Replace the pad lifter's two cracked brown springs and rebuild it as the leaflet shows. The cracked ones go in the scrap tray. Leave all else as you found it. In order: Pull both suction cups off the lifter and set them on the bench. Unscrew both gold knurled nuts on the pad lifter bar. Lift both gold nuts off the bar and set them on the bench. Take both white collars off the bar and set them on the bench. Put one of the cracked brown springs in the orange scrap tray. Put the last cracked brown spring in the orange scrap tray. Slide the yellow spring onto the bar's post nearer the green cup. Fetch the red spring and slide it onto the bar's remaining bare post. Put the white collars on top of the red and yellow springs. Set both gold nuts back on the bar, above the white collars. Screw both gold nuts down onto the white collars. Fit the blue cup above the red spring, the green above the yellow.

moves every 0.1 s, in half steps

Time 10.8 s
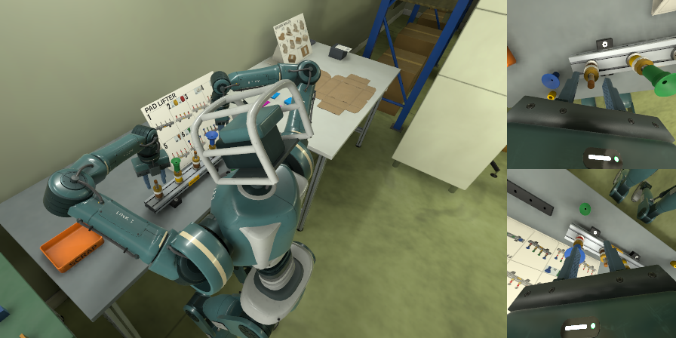C546 R478678472500600501506501400044e552618487 L426701423500600500584501554044e409629352

R444492479500606500500e443462477 L500532500502500500460
R443504479500604502500e439496501 L500510500500500500460
R444516479500604502500e437516513
R448524482500604500500e439524517
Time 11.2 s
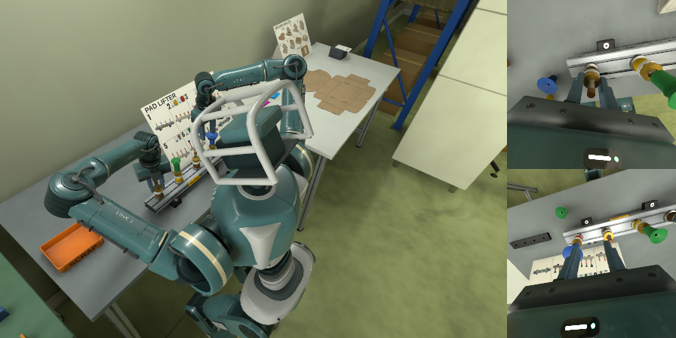C546 R466678468500600501434500425044e539615485 L426705422499600500584501554027e408630352

R450534482500606500500e441528517
R456542483500606502500e448524512
R466548487500604502500e458520508
R475554490500598502500e465512501
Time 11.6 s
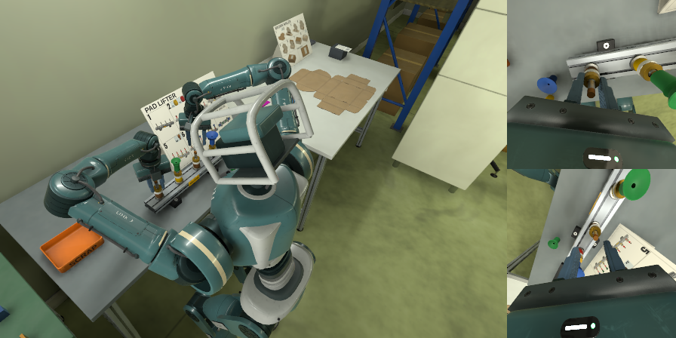C546 R456687464500600500400500493044e527620488 L426705422499600500584501554027e408630352

R487564494500562500500e474512500
R498570498500522500500e481516505
R502566500e484520510
R500554500500500500460e487518508
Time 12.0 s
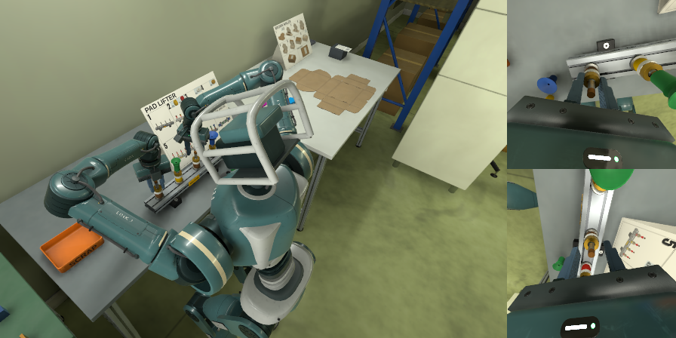C546 R455701463500600500402500521044e522623489 L426705422499600500584501554027e408630352

R500532500500500500460
R500510502500500500460
hold
hold
